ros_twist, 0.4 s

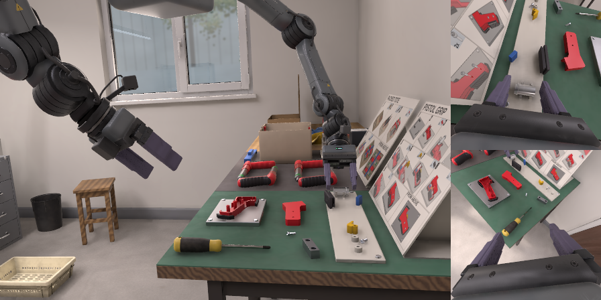R 205 -363 208, 43 56 -71, 90 -34 28, 94. L 431 177 44, 19 -68 -71, -96 -26 0, 60. Base. Camera 638 -922 350, -46 87 -17, 89 45 -6

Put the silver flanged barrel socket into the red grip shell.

right_twist: {linear: {x: 0.000, y: 0.000, z: 0.000}, angular: {x: 0.00, y: 0.00, z: 0.00}}
right_gripper: {position: 0.094}
left_twist: {linear: {x: 0.000, y: 0.000, z: 0.000}, angular: {x: 0.00, y: 0.00, z: 0.00}}
left_gripper: {position: 0.035}
cmd_vel: {linear: {x: 0.000, y: 0.000}, angular: {z: 0.000}}
